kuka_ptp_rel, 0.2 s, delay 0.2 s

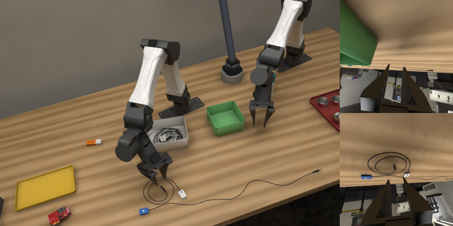R joints -47 14 107 39 58 -56, 363 -538 872, 58 16 -80, -25 97 0, 34. L joints 59 25 96 19 103 15, 340 -113 877, 52 -43 -74, 64 77 0, 34. Camera 910 -663 1738, -66 24 -71, 44 89 -11

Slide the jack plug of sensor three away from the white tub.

R: PTP_REL {A1 0.01, A2 0.05, A3 0.15, A4 -0.23, A5 0.00, A6 0.00}
L: PTP_REL {A1 -0.12, A2 -0.06, A3 0.28, A4 -0.19, A5 0.14, A6 0.02}
